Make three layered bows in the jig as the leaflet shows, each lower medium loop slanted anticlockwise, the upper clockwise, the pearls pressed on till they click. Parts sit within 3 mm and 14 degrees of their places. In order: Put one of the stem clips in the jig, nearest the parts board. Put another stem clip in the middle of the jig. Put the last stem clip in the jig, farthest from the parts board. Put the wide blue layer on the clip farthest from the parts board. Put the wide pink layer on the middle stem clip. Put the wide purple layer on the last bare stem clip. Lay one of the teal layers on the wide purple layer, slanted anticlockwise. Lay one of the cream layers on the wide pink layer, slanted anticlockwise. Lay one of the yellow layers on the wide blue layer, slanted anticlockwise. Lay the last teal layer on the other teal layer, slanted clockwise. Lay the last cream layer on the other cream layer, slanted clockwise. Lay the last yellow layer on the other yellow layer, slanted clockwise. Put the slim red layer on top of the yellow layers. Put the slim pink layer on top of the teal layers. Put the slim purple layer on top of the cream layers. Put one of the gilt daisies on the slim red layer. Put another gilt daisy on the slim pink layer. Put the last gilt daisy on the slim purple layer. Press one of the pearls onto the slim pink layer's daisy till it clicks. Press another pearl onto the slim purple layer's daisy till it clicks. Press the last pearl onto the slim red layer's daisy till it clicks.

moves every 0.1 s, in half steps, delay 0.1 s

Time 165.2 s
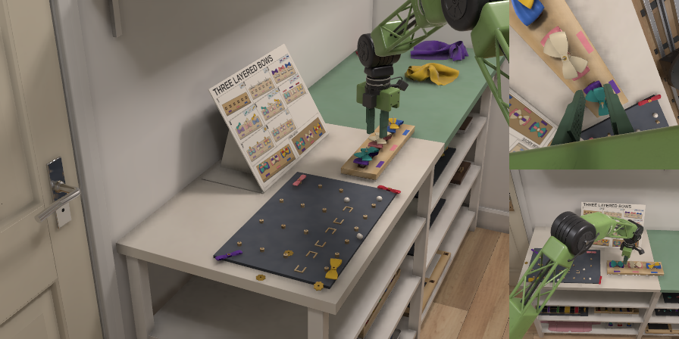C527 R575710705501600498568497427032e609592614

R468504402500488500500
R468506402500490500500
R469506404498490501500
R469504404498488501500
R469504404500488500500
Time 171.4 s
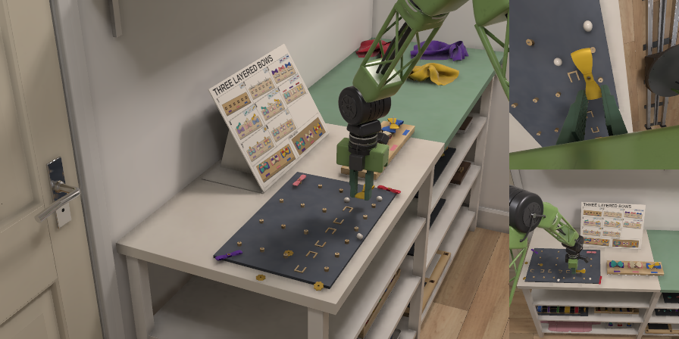C527 R557716635500600499588500452024e595562574

R537490598502512499500
R537490598503512501500
R537492598503510501500
R537492598500510500500
R534490597500510500500
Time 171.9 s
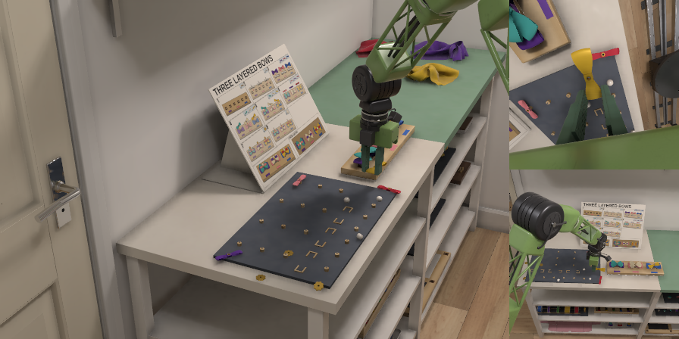C527 R567714662499600499582500443024e603569587

R535492599502510499500
R537490598502512499500
R537492598500512500500
R537492598500510500500
R537492598502510499500
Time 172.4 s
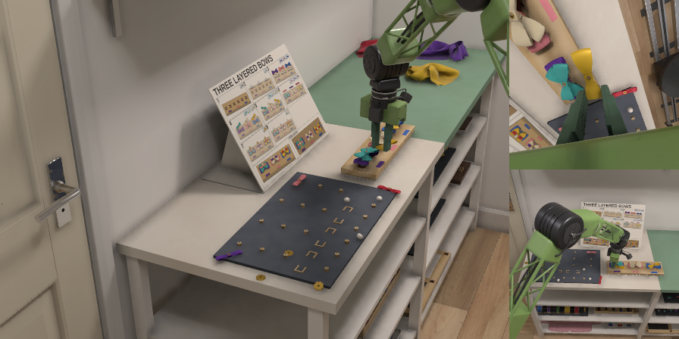C527 R577711690499600499576500435024e609579602

R534490597503512501500
R535492599503512501500
R537494598502510499500
R536494596500510500500
R534494593500510500500
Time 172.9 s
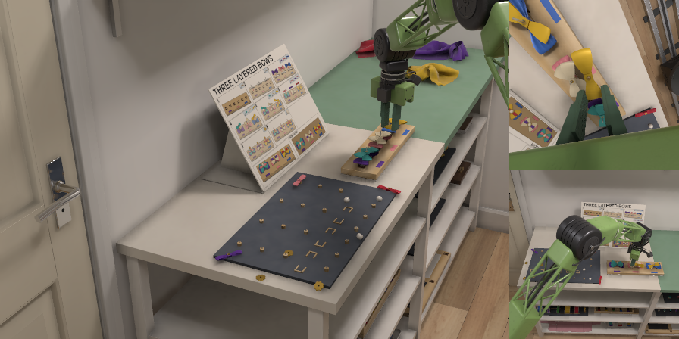C527 R587709717499600499568500427024e615592616

R533498586502510499500
R526504572502508499500
R519508555500506500500
R514512536
R507512519503502501500
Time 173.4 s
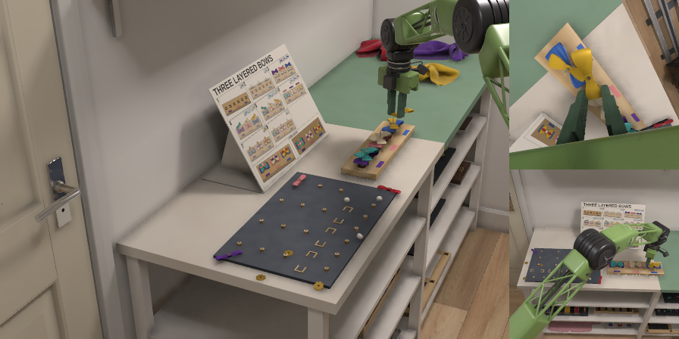C527 R594709737500600499563499422024e619609630

R502508508
hold
hold
hold
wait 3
R488502513
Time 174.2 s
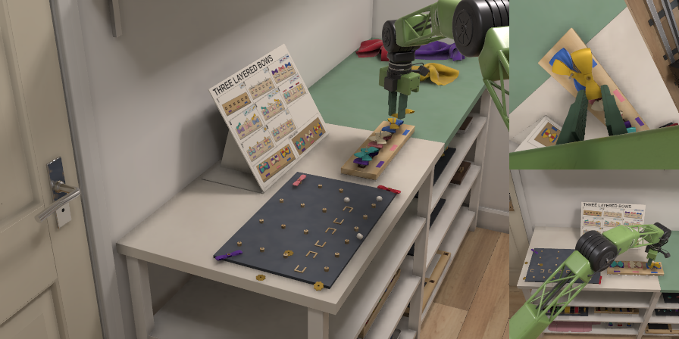C527 R595711738499600500562500422024e620611631

R478506527
R477510530
R481506523
R486504516500500500500
R494508510
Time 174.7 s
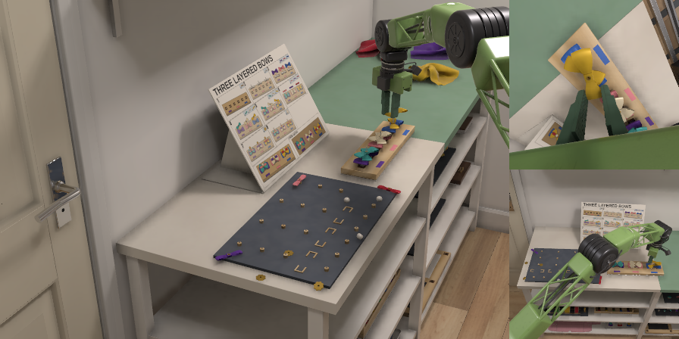C527 R590712744499600500562500422024e617620636

R498510505
R500512500
R500514500
R500514500
R500512500
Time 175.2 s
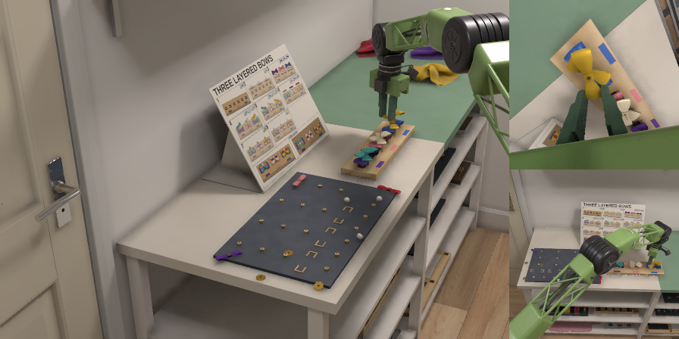C527 R589715745499600500562500422024e616623637

hold
hold
R500510500
R500518500
R500518500
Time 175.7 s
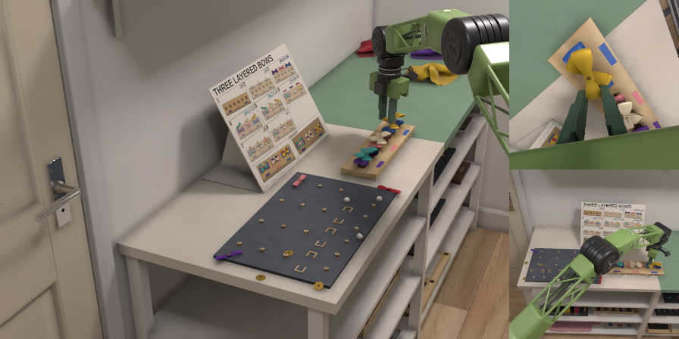C527 R589717745499600499562500422024e616623637

R500508500
R500504500
hold
hold
hold
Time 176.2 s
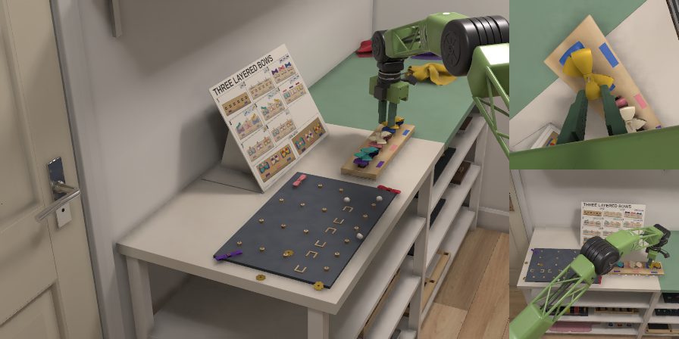C527 R589719745499600499562500422024e616624638

R500500500500500500510
R500500500500500500509
hold
hold
R500494500
R500482500
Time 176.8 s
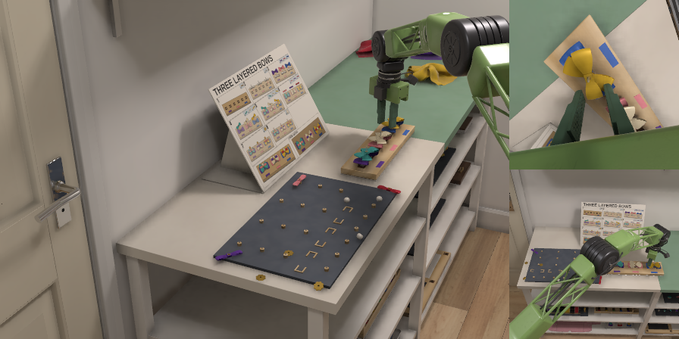C527 R589719745499600499562500422033e616624638

R500472500
R500464500
R500470500
R500484500
hold
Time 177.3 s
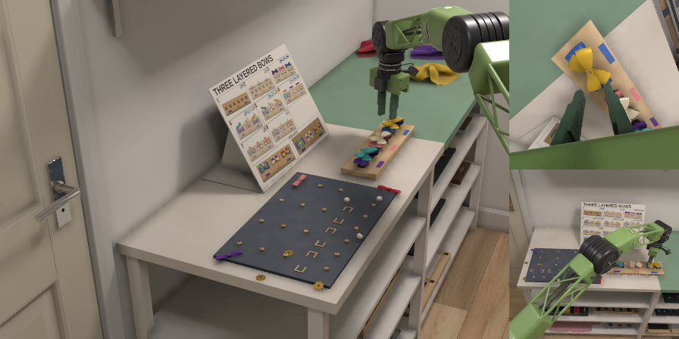C527 R589712745499600500562500422033e616622636

hold
hold
R498492474500512500485
R493486447500526500500
R490484429500532500500
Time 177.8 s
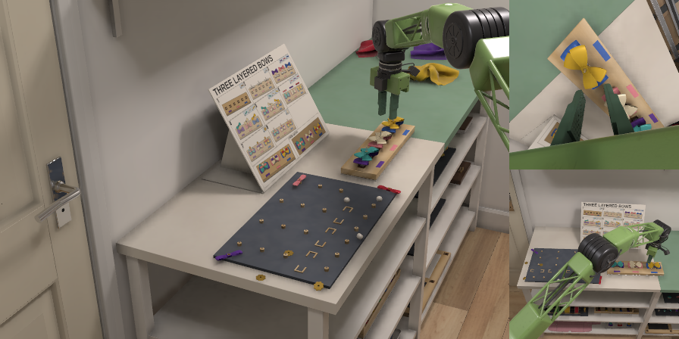C527 R589711741499600499557500418029e616619635

R491500426500534500500
R489502422500536500500
R489500422500536500500
R489504422499534498500
R492506423497534499500
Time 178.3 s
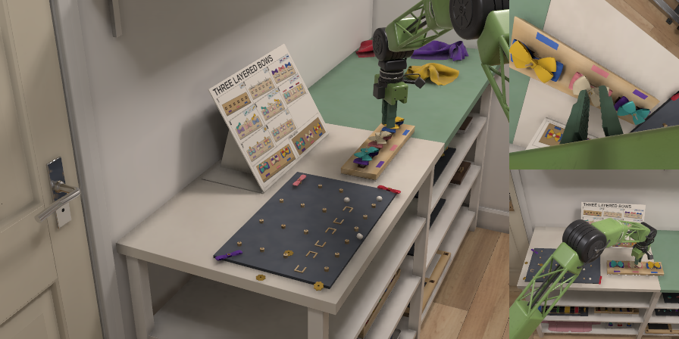C527 R586711720499600500526501404018e615599621

R489506422498534501500
R489506422500536500500
R489504422500536500500
R490506424498534501500
R492506423497534499500
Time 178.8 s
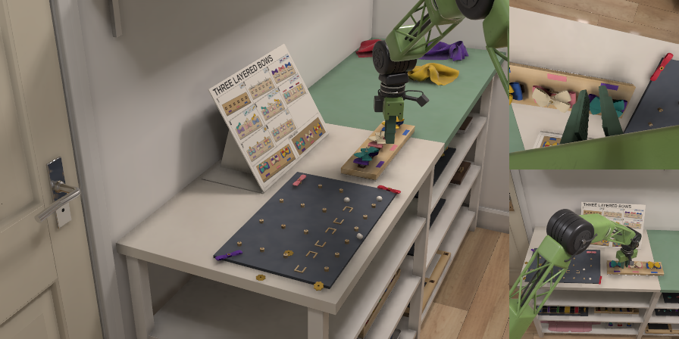C527 R583713699499600501493501400018e614585609

R489508422497534499500
R489508422500534500500
R490510424500536500500
R490516424498536501500
R490522429497534499500
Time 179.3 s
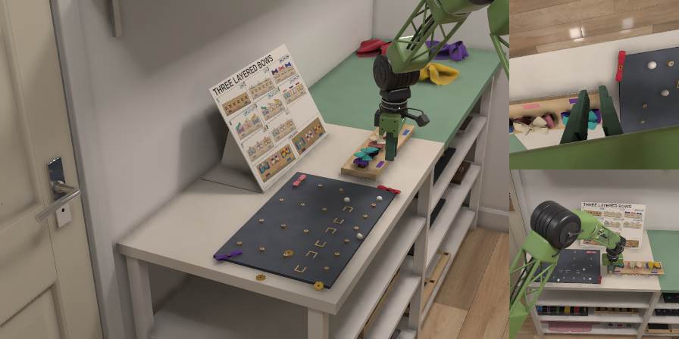C527 R581715677499600500460500409018e612575598

R492524441499530498500
R493528456500524500500
R497526472498516501500
R498520487498508501500
hold
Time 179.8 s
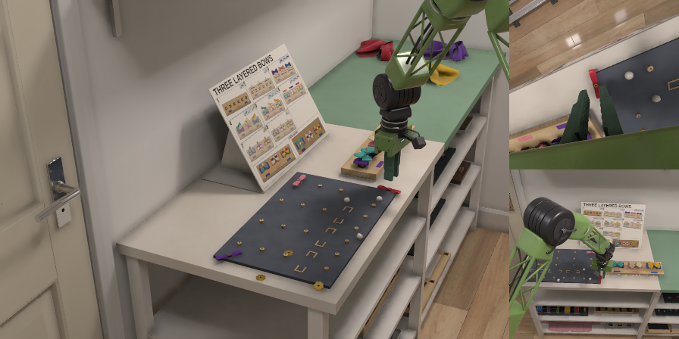C527 R579722665500600500440500420018e609572594

hold
R502500499
hold
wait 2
R497516499502500499500
R496532500501498497500
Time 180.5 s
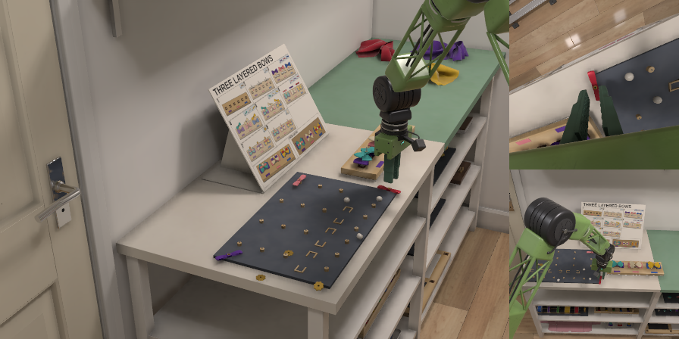C527 R579723665499600500440499420018e609573595

R496534500
R500524500
R502514499
R500510500
R500504500
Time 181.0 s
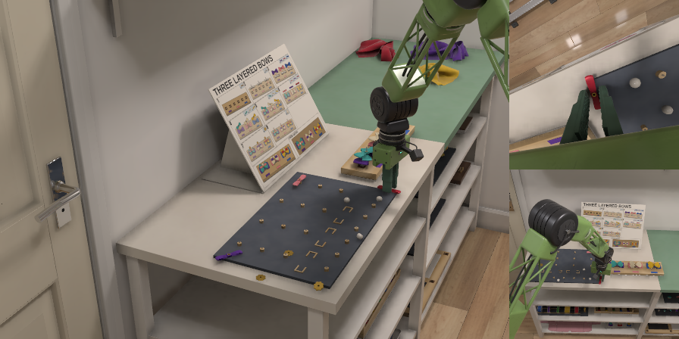C527 R579730665501600500440500420018e606576598

R500502500
hold
hold
R500500500500500500482
hold
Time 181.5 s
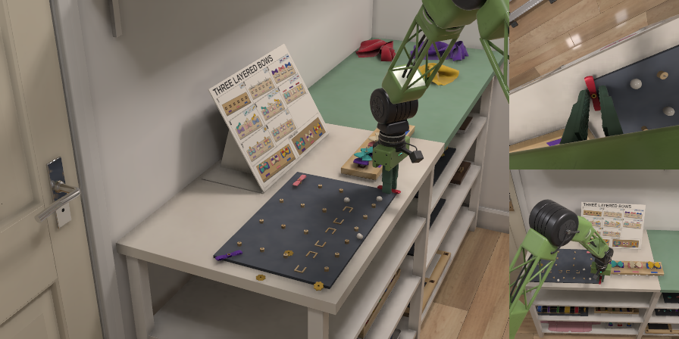C527 R579731664501600500440500420018e606577598

hold
hold
hold
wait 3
R500488500
R502474504500498500500
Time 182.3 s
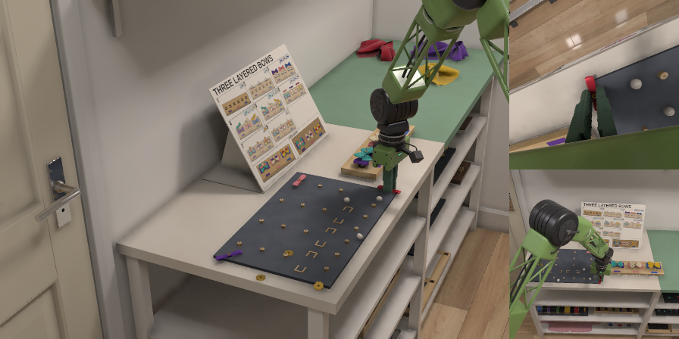C527 R579731664501600500440500420010e606577598

R505462518500484500500
R507460537500470500500
R511464553500464500500
R512474559500464500500
R514482562500464500500
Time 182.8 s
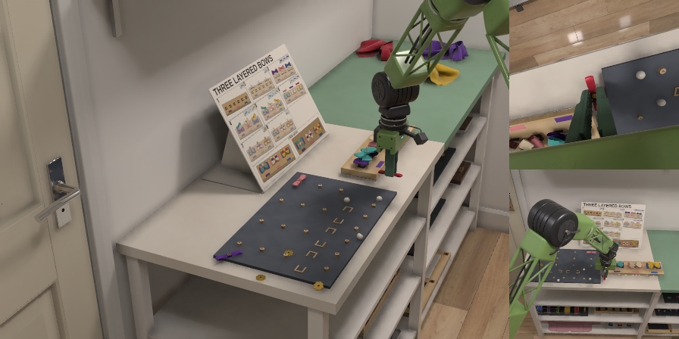C527 R580721672501600500457500410010e609575597

R515484564500464500500
R515486564500464500500
R513490565501462502500
R514490567503462501500
R514490567502464499500
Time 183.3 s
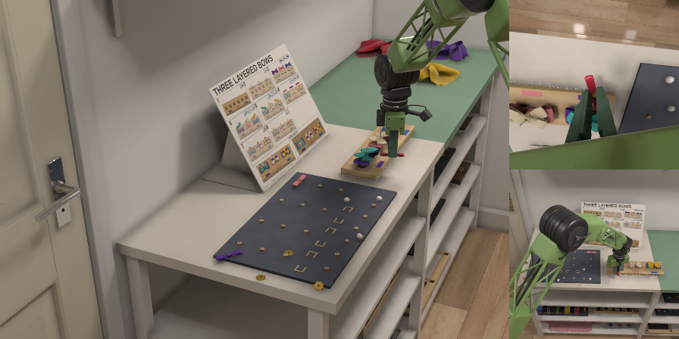C527 R584717690500600500491500400010e613581605

R513490565500464500500
R516490566500464500500
R516492566500464500500
R513490565502464499500
R515490564503464501500
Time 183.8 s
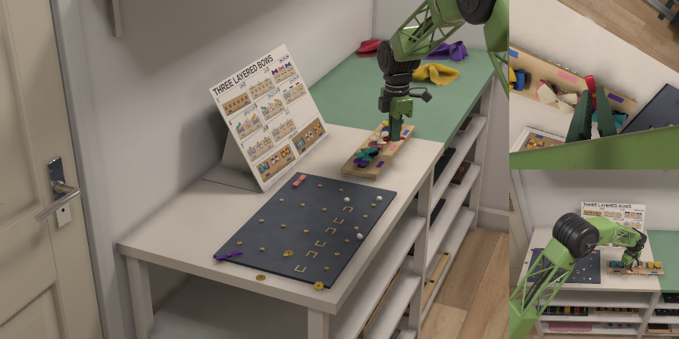C527 R588714708500600500526500404010e616589614

R515490564501464502500
R516490566500462500500
R513490565502462499500
R513492565502464499500
R514492567500464500500
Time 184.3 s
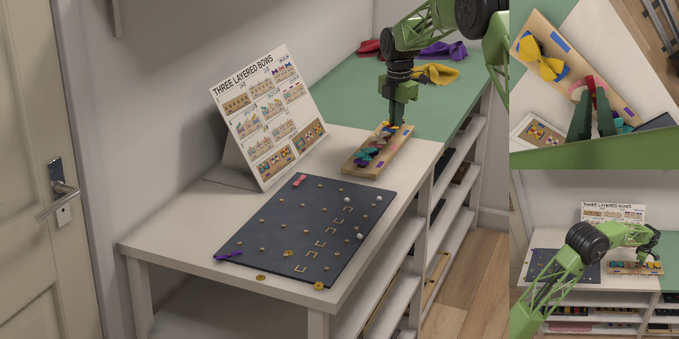C527 R592711726500600500559500419010e618600624

R516496566500464500500
R516496566501464502500
R512500563501466502500
R510506555502470499500
R508510538502478499500
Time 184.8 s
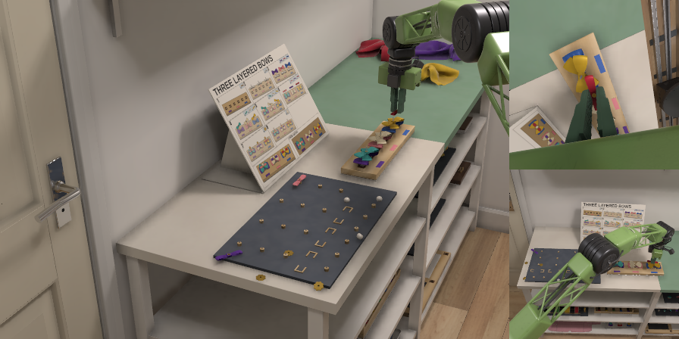C527 R596709744499600500583501444010e621617635

R506510521500488500500
R503508510500496500500
hold
hold
hold
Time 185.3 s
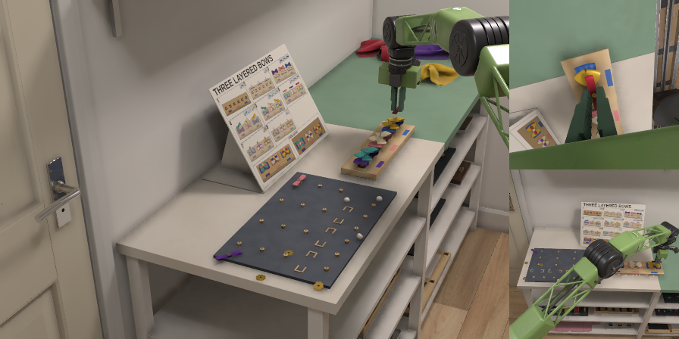C527 R597711750500600500589500453010e621625639

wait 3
R495504498
R487508497
R487508497
R493508499
R496510500
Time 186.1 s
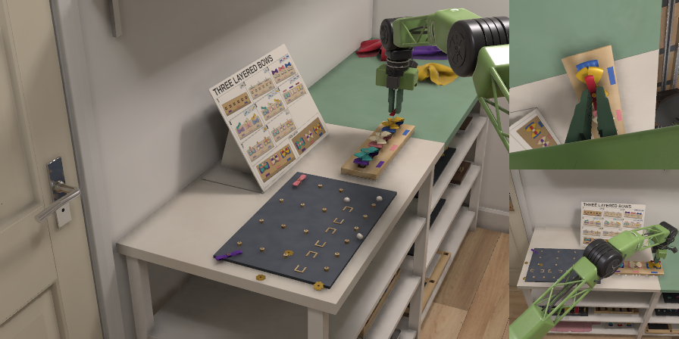C527 R595712750500600500588500453010e620625639

R497512499
R500514500
R500514500
R500518500
R500516500
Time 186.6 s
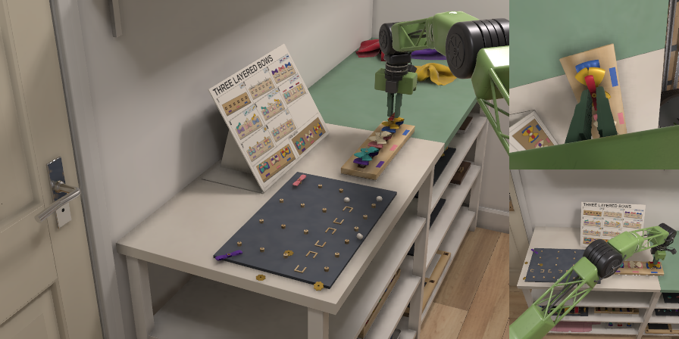C527 R595716750500600500588500453010e619626640

R500510500
R500504500
hold
hold
R500500500500500500510
R500500500500500500508
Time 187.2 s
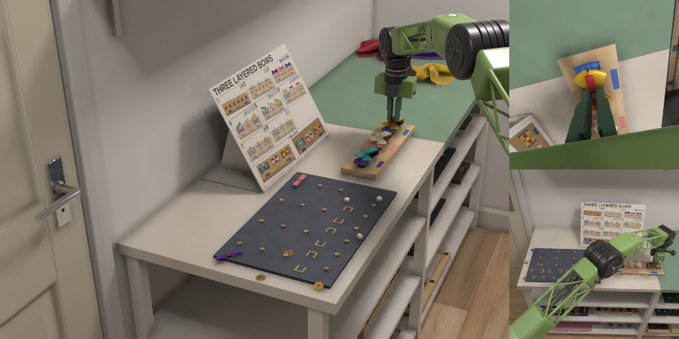C527 R595718750500600500588500453010e619627640

hold
hold
hold
hold
hold
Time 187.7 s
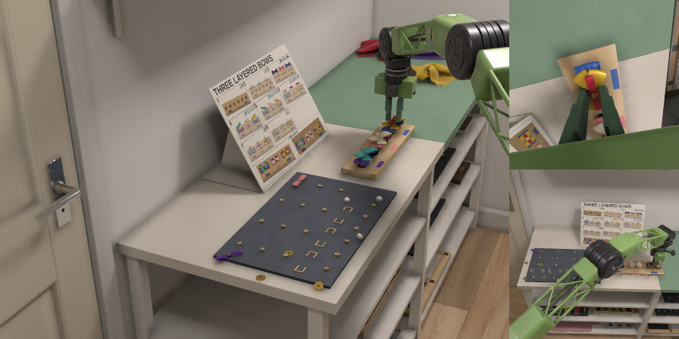C527 R595718750500600500588500453018e619627640

hold
hold
R500482500
R495464496
R473464473
R448478450
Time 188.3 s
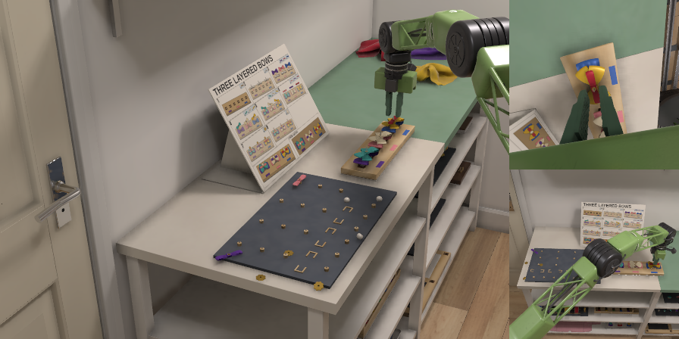C527 R594713749500600500588501453018e619625639

R431488432
R426498426
R422504423
R422506423
R422504423
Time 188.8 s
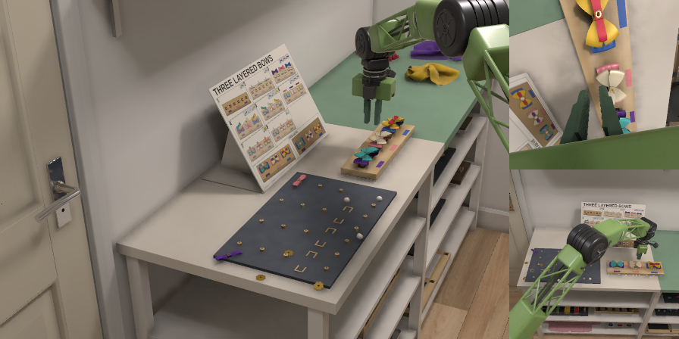C527 R574712729500600501588501453018e609609627

R423506425
R423508425
R423506425
R422508423
R422508423
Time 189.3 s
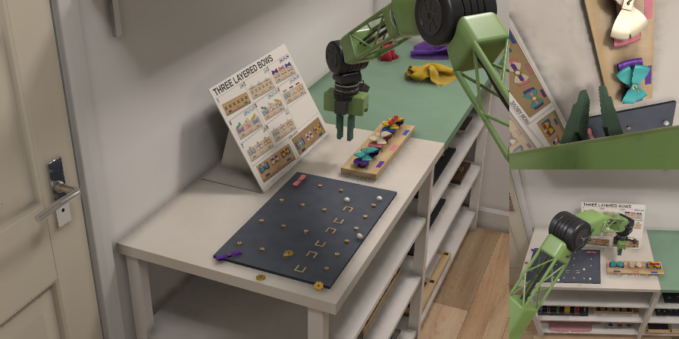C527 R553714708500600501588500453018e597599615

R423506425
R423508425
R425510428498502501500
R430512433
R442516444
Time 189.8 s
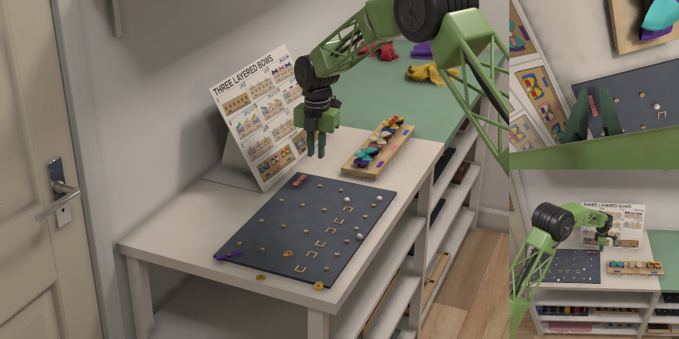C527 R532717687500600500588500453018e584593604

R457516455
R473516473
R486516485
R495510494
hold
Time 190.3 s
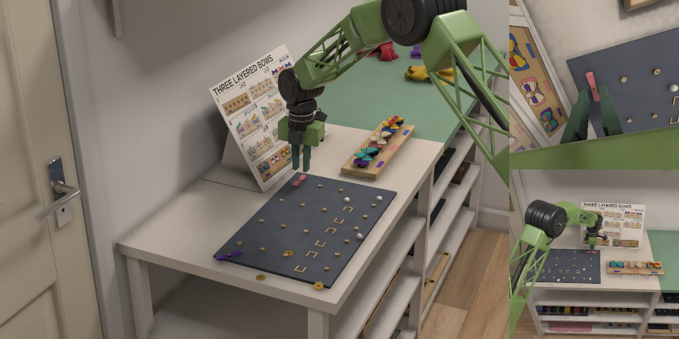C527 R523721678500600500588500453018e577593599

hold
hold
hold
R499516498502498499500
R498532496
R496534497500498500500
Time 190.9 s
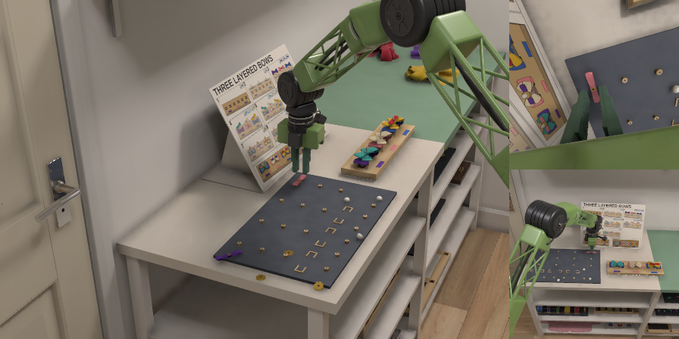C527 R523724678500600501588500453018e577594599

R499524498
R499516498
R500510500
R500504500
hold
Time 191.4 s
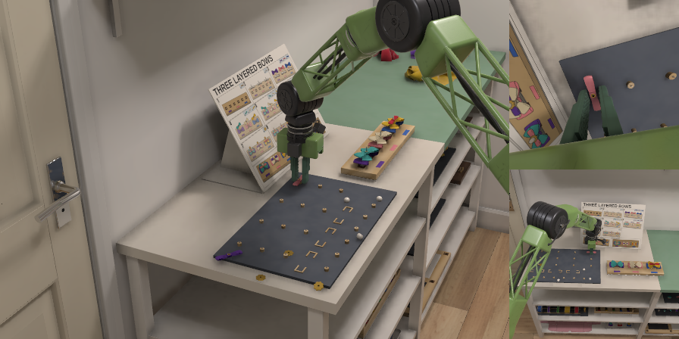C527 R522729678500600500589500454018e575597601

hold
R500500500500500500482
hold
hold
hold
hold
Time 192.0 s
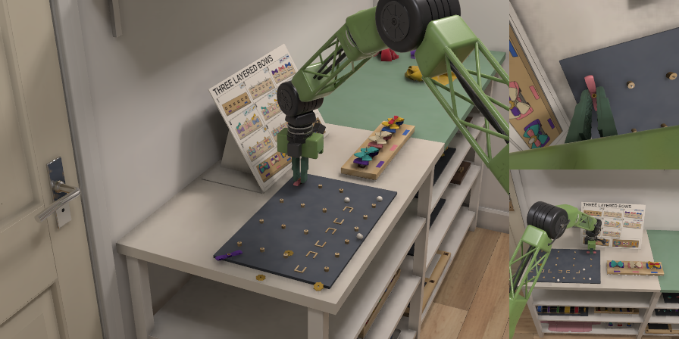C527 R522729678500600500589500454010e575597601

hold
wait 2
R500488500
R504474503
R526464511
R549462522
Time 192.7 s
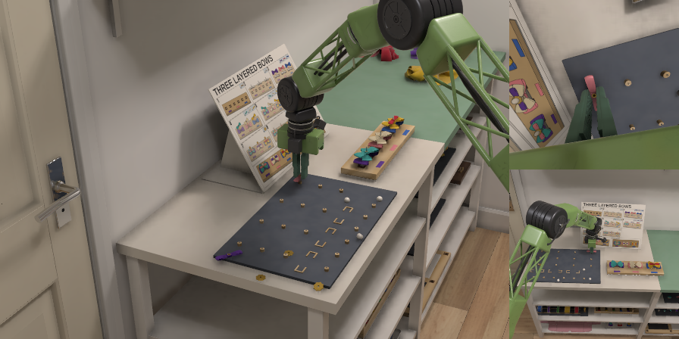C527 R523725678500600501589500454010e576595600

R569462530
R578466534
R583470539
R583472539
R582476537499500498500
